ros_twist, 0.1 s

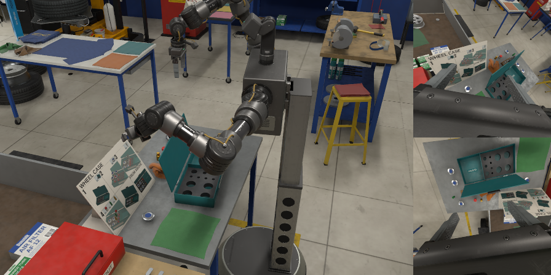R 456 -27 1428, 0 0 -100, 0 100 0, 110. L 514 430 1349, 46 -63 -62, -74 -66 11, 110. Base. Camera -18 1654 2168, 17 -82 -54, -98 -19 -2

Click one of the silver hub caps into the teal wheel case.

right_twist: {linear: {x: 0.000, y: 0.000, z: 0.000}, angular: {x: 0.00, y: 0.00, z: 0.00}}
right_gripper: {position: 0.110}
left_twist: {linear: {x: 0.063, y: -0.145, z: -0.080}, angular: {x: 0.08, y: 0.59, z: 0.16}}
left_gripper: {position: 0.110}
cmd_vel: {linear: {x: 0.000, y: 0.000}, angular: {z: 0.00}}
